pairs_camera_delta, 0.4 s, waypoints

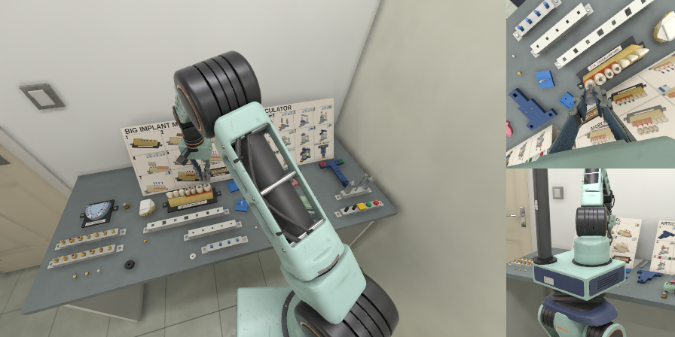R -194 31 791, 0 68 74, -100 -5 4, 17. Base. Camera 742, 0 -67 -74

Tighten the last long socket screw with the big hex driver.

position x=+2 y=+1 z=+1 rotation rx=+0.3 ry=+34.1 rz=+37.3 grip=-16 | base forward=+0 left=+0 turn_left=+0.0
